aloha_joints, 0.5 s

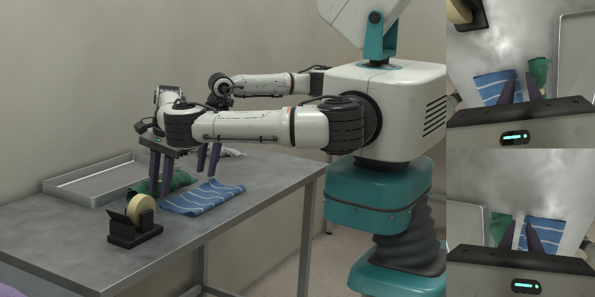R joints 84 19 -85 69 -101 83 140, 594 -101 868, 14 3 -99, -99 0 -14, 29. L joints 83 21 -86 70 -101 83 138, 595 113 866, 14 -4 -99, 99 0 14, 28. Torso joints 334. Base. Camera -409 1339 1446, 53 -80 -28, -83 -56 3
[1.457, 0.367, -1.495, 1.215, -1.761, 1.445, 2.413, 0.22, 1.457, 0.335, -1.492, 1.201, -1.770, 1.454, 2.435, 0.22, 0.334, 0.000, 0.000, 0.000]

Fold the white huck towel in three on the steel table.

[1.468, 0.371, -1.489, 1.221, -1.756, 1.459, 2.415, 0.22, 1.469, 0.337, -1.486, 1.204, -1.765, 1.467, 2.435, 0.22, 0.334, 0.000, 0.000, 0.000]
